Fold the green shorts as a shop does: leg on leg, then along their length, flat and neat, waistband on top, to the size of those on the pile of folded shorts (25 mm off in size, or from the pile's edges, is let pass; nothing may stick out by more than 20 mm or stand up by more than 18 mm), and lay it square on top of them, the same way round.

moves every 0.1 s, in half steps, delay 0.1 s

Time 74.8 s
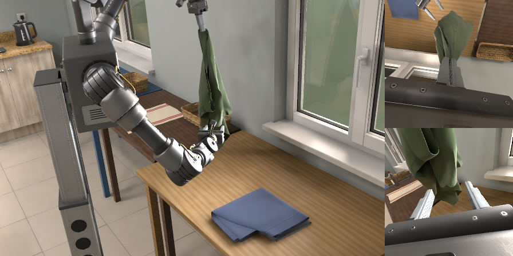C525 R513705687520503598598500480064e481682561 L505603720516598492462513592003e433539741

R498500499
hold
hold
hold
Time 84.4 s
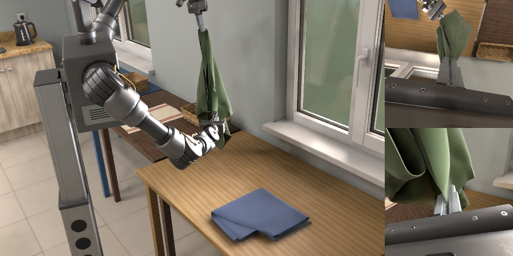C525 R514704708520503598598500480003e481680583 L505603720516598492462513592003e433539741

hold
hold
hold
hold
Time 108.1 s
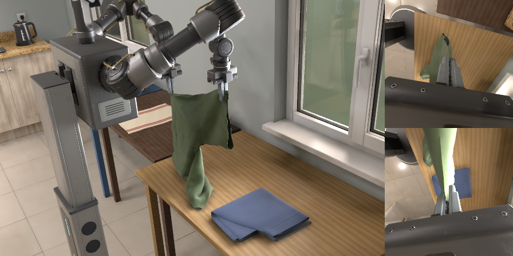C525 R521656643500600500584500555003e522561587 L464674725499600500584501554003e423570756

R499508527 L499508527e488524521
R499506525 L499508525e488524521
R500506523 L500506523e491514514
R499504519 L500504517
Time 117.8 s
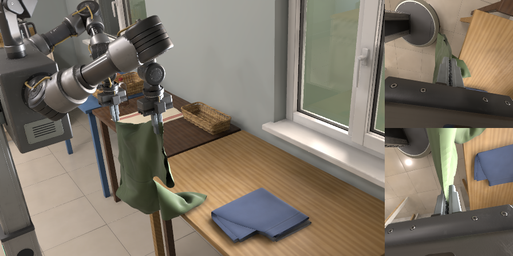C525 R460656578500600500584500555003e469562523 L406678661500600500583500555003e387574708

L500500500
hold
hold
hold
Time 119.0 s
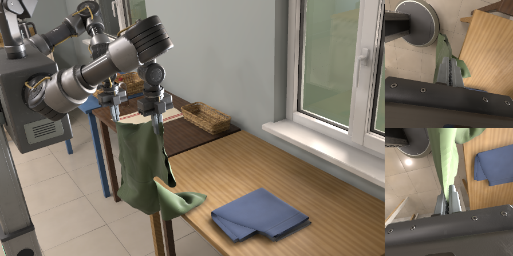C525 R461657578500600500584500555003e469563523 L406680661500600500583500555003e387577708

R500542500e499544497 L500542500e498542499
R498552499e501550498 L500552500e500550500
R498562499e504558501 L499562502e504560501
R500560500e504556501 L499560502e504558501
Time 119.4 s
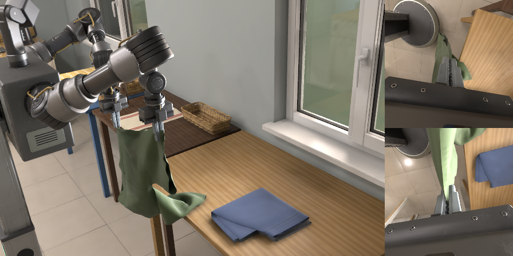C525 R460665578500600500584500555003e468570523 L406687661500600500583500555003e387583708

R500552500e503552499 L499552502e502552501
R500546500e501548498 L500546500e500546500
R498546499e501548498 L498546499e500546500
R498546499e500546500 L498546499e500546500
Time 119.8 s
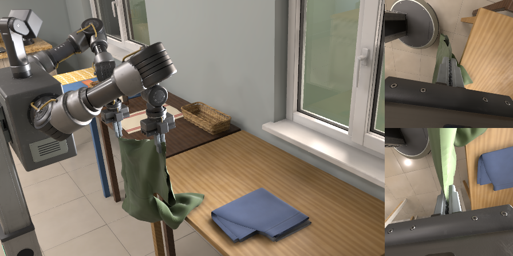C525 R461677578500600500584500555003e469583523 L406700662500600500583500555003e387596708

R500544500e499544497 L500544500e500544500
R500544500e499546497 L500546500e500546500
R499546502e499548497 L500546500e500546500
R498548499e501550498 L498548499e500548500
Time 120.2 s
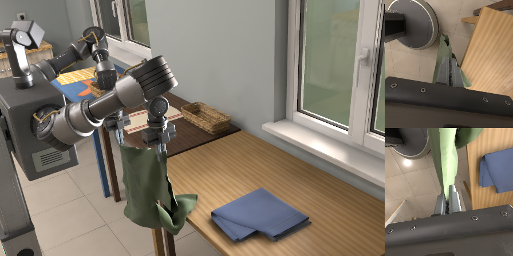C525 R461685578500600500584500555003e469589523 L406707661500600500583500555003e387603708

R498546499e501546498 L498546499e500546500
R500542500e499542497 L500542500e497542501
R500544500e498544499 L500544500e497544501
R500546500e501548498 L500548500e499548502
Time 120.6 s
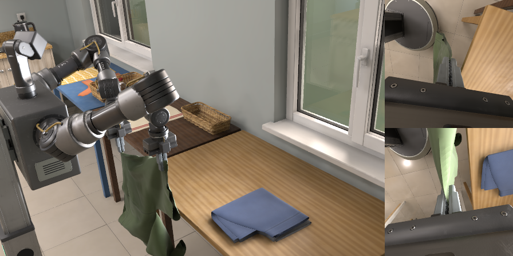C525 R461696578500600500584500555003e469601523 L406718661500600500583500555003e387615708

R498548499e501548498 L497548501e500548500
R500544500e499546497 L499544502e500544500
R500544500e499546497 L500544500e498544499
R500540500e497544497 L500542500e498542499
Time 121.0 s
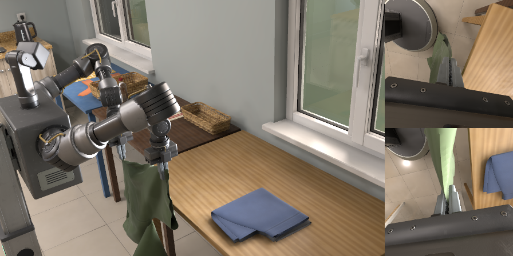C525 R460704578500600500584500555003e469608523 L406726662500600500583500555003e387622708

R498534499e495538496 L498534499e496536501
R500522500e495526496 L498522499e496524501
hold
hold
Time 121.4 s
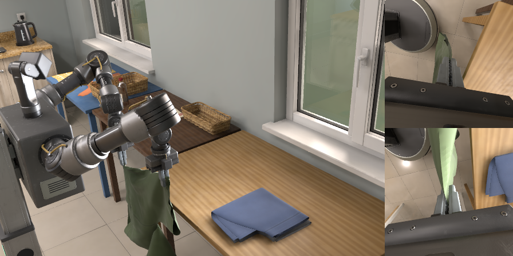C525 R461711578500600500584500555003e468616523 L406733661500600500583500555003e387629708

R498500499
hold
hold
hold
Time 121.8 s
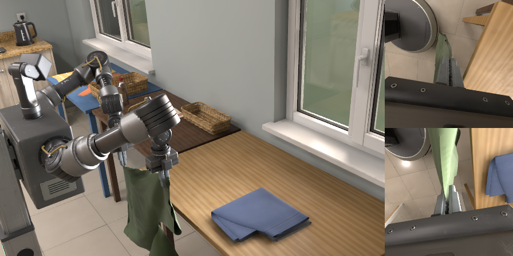C525 R460711578500600500584500555003e468616523 L406733661500600500583500555003e387629708

hold
hold
hold
hold
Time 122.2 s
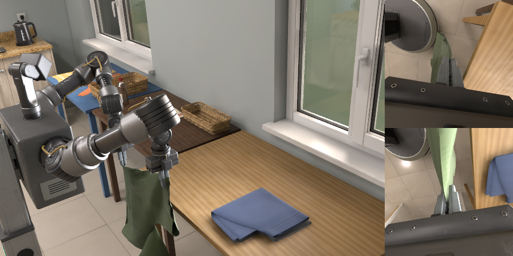C525 R460711578500600500584500555003e468616523 L406733661500600500583500555003e387629708

hold
hold
hold
hold
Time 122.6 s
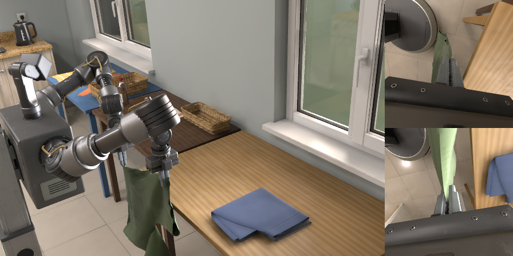C525 R460711578500600500584500555003e468616523 L406733661500600500583500555003e387629708

hold
hold
hold
hold
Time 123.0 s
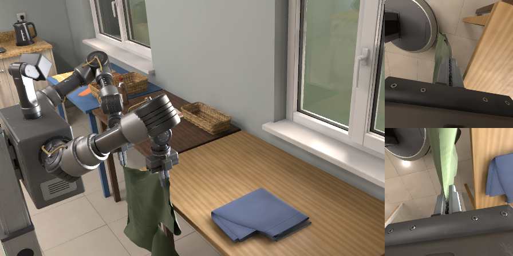C525 R461711578500600500584500555003e468616523 L406733661500600500583500555003e387629708

hold
hold
hold
hold
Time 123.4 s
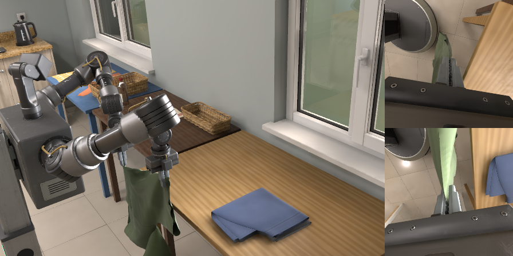C525 R460711578500600500584500555003e468616523 L406733661500600500583500555003e387629708

hold
hold
hold
hold
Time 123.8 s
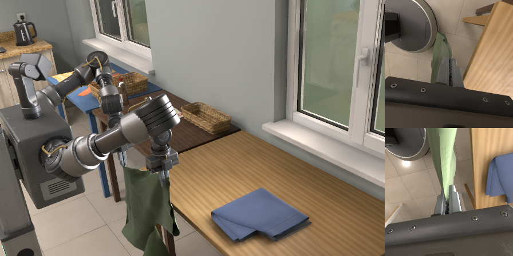C525 R460711578500600500584500555003e468616523 L406733661500600500583500555003e387629708

hold
hold
hold
hold
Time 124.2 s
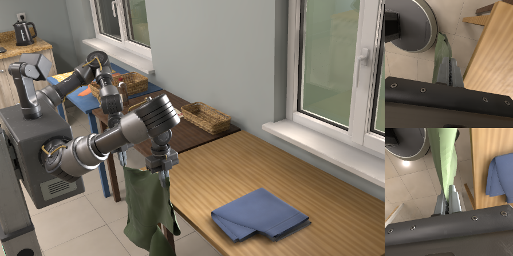C525 R460711578500600500584500555003e468616523 L406733661500600500583500555003e387629708

hold
hold
hold
hold
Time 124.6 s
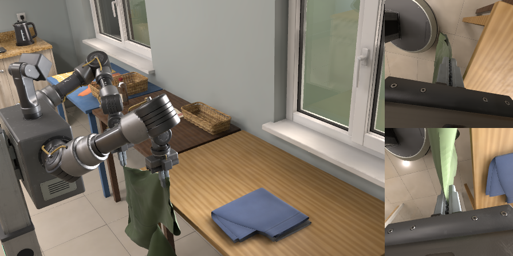C525 R460711578500600500584500555003e468616523 L406733661500600500583500555003e387629708

hold
hold
hold
hold
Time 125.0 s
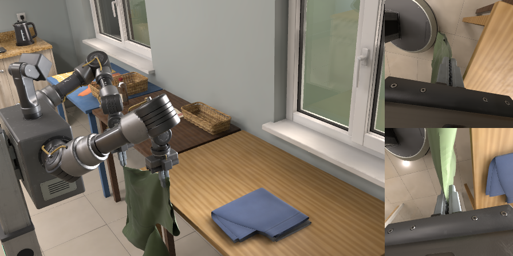C525 R460711578500600500584500555003e468616523 L406733661500600500583500555003e387629708

hold
hold
hold
R505496504 L503498503
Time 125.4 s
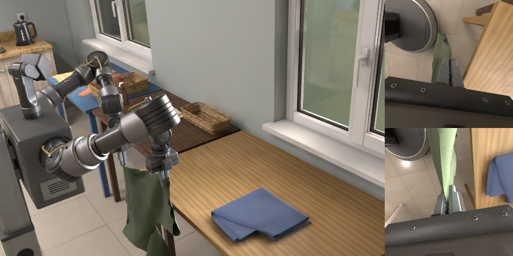C525 R460711578500600500584500555003e468616523 L406733661500600500583500555003e387629708

R511492506 L508494507501502498500
R519488511503500499500 L516490510
R524484515503500497500 L520488514501500498500
R533482521 L525486518501500498500
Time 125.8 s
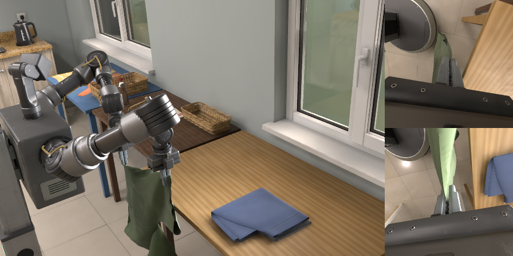C525 R463710580500600501584499555003e468616523 L408732663501600500584499554003e386628709

R539480523501500496500 L528484521501500496500
R543480528501500496500 L533482525
R544480531504500495500 L536482528503500497500
R546480532 L536484528503500497500
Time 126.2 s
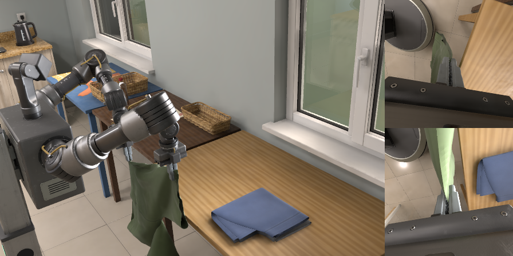C525 R470706584502600501584497555003e468615525 L413729666502600501584498554003e384627710

R548482532504500495500e499490525 L536486530503500497500
R549486535 L536486530503500497500
R546488536502500494500 L535488532501500496500e494488500
R546492536502500494500 L535490532502500494500e496492501
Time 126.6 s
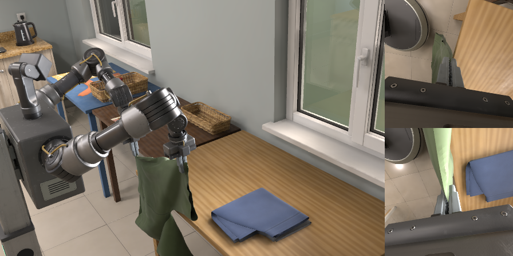C525 R479703590505600504584494555003e468613530 L421727672504600503584495555003e383626710

R546494538505500493500 L537490533e497498501
R548498539505500493500e511514528 L535494532504500495500e499502502
R547500541507500492500e514524524 L534496534504500495500e500502500
R546502542508500490500e514522524 L536498536505500491500e497500501
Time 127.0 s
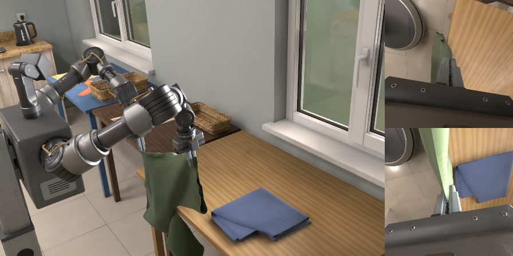C525 R489702599509599506583489554003e471615538 L428725679507600504583492554003e383625711

R546502544509500488500 L537498539506500489500
R543504546507500488500 L535500538509500488500
R543504546506500489500 L532500540509500488500
R542506547506500489500 L532500540509500488500
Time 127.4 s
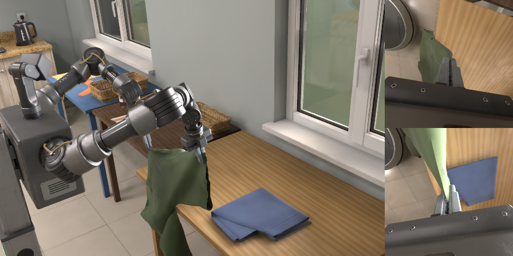C525 R498703607516598510582481554003e472618544 L435725686513599508583484554003e382626712

R543506546508500490500 L532500541509500488500
R539508544509500488500 L532502541509500488500
R540510542509500488500 L530502541509500488500
R539512544509500486500 L528504540509500486500
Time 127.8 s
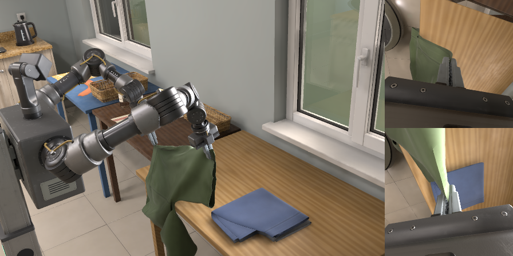C525 R505705615521597514581474553003e473620549 L441725693520597513581476553003e382627713

R539516544507500486500 L528506540510500484500
R535520545507500486500 L528510540510500484500
R534522542509500486500 L526512539509500486500e495530519
R532524540509500488500 L523514536509500486500
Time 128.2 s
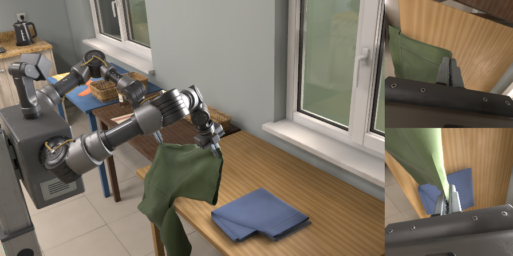C525 R514708625530593520578464551003e475625556 L447727702530594519579465551003e381631716

R531524537509500488500 L520514533509500486500
R526520533506500489500 L517512530507500488500
R520518527505500491500 L514512526505500491500
R514512520505500493500 L510508521505500493500
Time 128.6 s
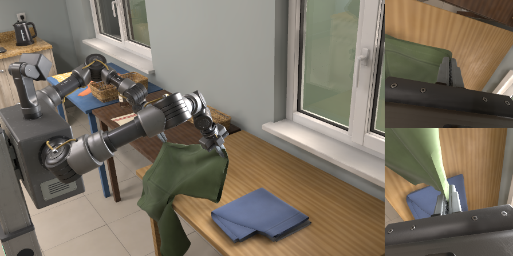C525 R519713631536590524576457549003e476629560 L451730708536590523576457549003e380635718

R510510514504500495500 L507506511504500495500
R506504507 L504502506
hold
hold
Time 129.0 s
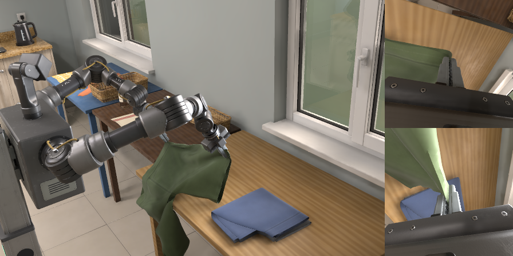C525 R521715635539588526574453548003e476632562 L453731711539588525574453548003e380637719

hold
hold
hold
hold
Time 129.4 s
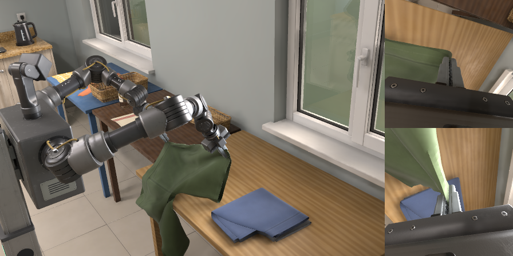C525 R521715635539588526574453548003e476632562 L453731711539589525574453548003e380637719

hold
hold
hold
hold
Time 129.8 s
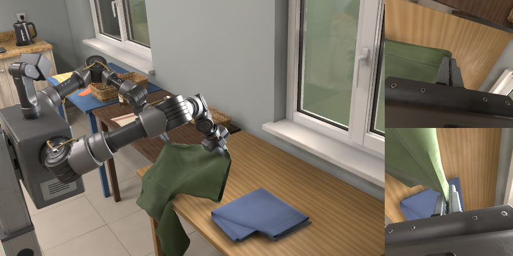C525 R521715635539588526574453548003e476632562 L453731711539589525574453548003e380637719

hold
hold
hold
hold
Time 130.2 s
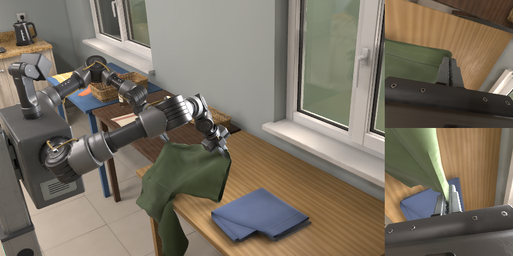C525 R521715635539588526574453548003e476632562 L453731711539589525574453548003e380637719

hold
hold
hold
hold
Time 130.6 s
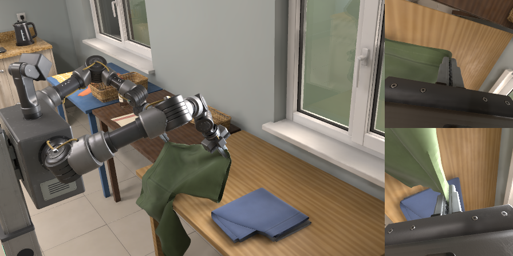C525 R521715635539588526574453548003e476632562 L453731711539589525574453548003e380637719

hold
hold
hold
hold
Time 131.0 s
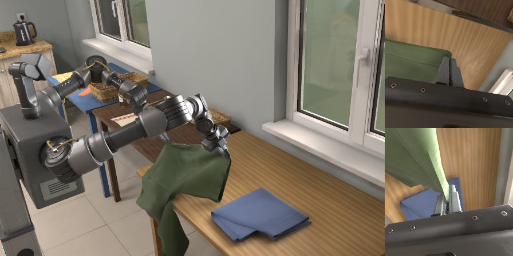C525 R521715635539588526574453548003e476632562 L453731711539589525574453548003e380637719

hold
hold
hold
hold
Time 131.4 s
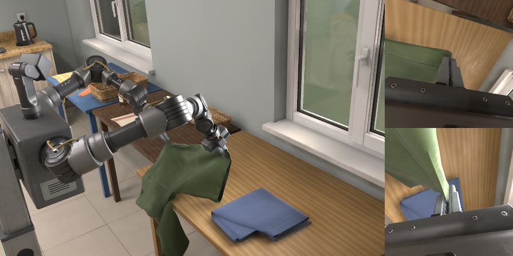C525 R521715635539588526574453548003e476632562 L453731711539589525574453548003e380637719

hold
hold
hold
hold
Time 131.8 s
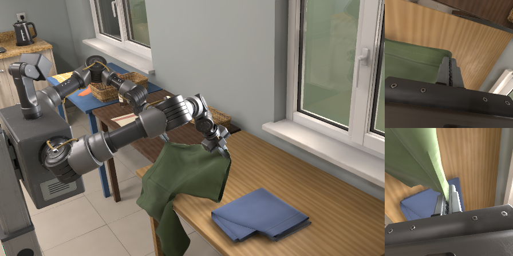C525 R521715635539588526574453548003e476632562 L453731711539589525574453548003e380637719

hold
hold
hold
hold
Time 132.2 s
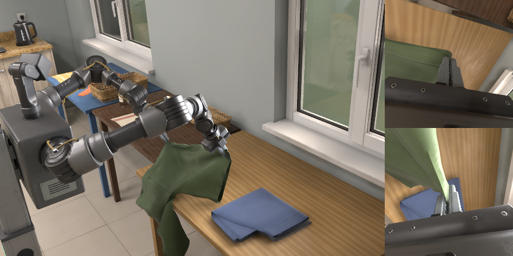C525 R521715635539588526574453548003e476632562 L453731711539589525574453548003e380637719

hold
hold
hold
hold
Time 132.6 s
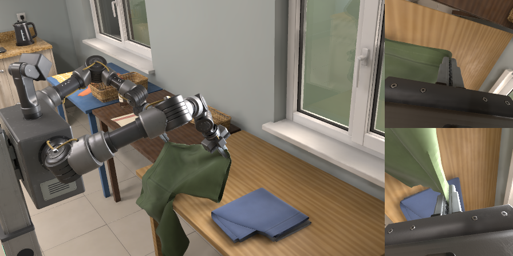C525 R521715635539588526574453548003e476632562 L453731711539589525574453548003e380637719

hold
hold
hold
hold
hold
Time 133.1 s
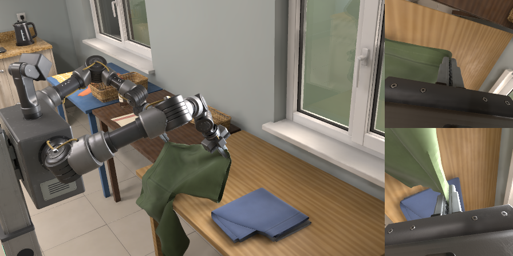C525 R521715635539588526574453548003e476632562 L453731711539589525574453548003e380637719

hold
hold
R501500503 L499500502501500498500
R506504507501500498500 L504502506501500496500
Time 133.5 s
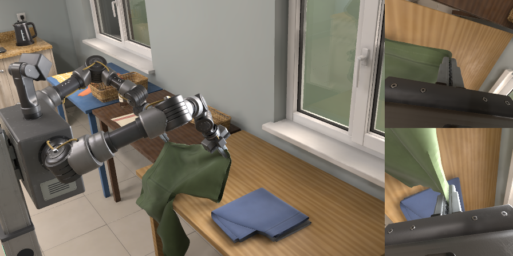C525 R521715635539588526574453548003e476632562 L453731711539588525574453548003e380637719

R512508515502500494500 L510504514503500497500
R521512525505500493500 L517506523505500493500
R529516532505500491500 L523508530505500491500
R534518536505500491500 L526510533506500489500
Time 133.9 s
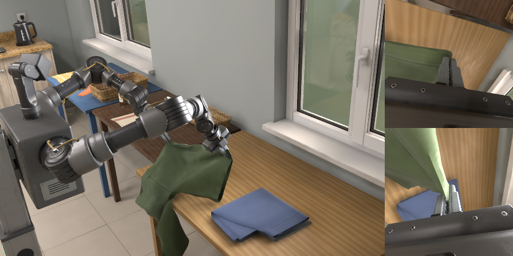C525 R523716637541587527573451548003e476633564 L454732713541587526573451548003e380638720

R533518538505500491500 L528510534507500492500e498534512
R533518538508500490500e504538525 L526510533507500492500
R534518536508500490500e506548524 L526510535508498490500
R534520536506500489500e502546524 L526508533506500489500
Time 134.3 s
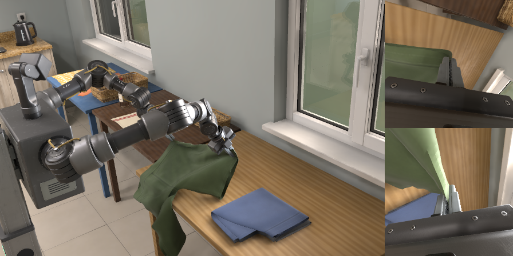C525 R530721645546583531570444545003e477642571 L460734720546583530570445545003e380645722

R534518536506500489500 L526508533506500489500
R531518537506500489500 L526508533506500489500
R530518534506500489500 L524510532506500489500
R526514529505500491500 L520508527505500491500
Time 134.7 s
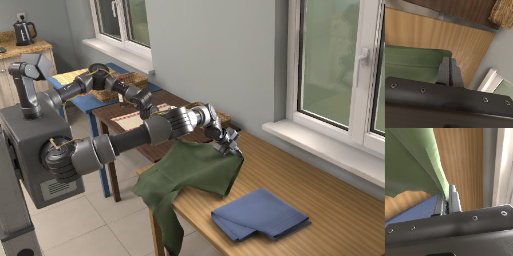C525 R537724652551579534566439543003e476649577 L465736727552579533566438543003e380649722

R520510520 L516504521504500495500
R511504510503500497500
L503500503503500499500
hold
